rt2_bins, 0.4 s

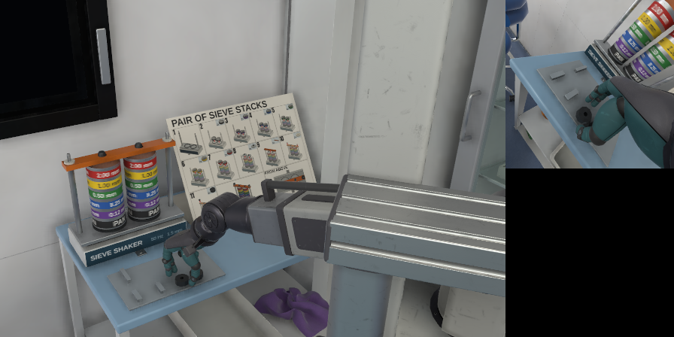R 253 596 30, 0 0 -100, 34 94 0, 48, tips 15 16 122, 23 79 123, 6 79 123, -9 32 78, -19 32 70. Base. Camera -677 154 814, 86 26 -45, 30 -96 2

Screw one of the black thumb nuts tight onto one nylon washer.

0 128 128 122 128 128 128 131 128 131 128 128 128 128 128 126 128 128 128 128 128 128 128 128 128 128
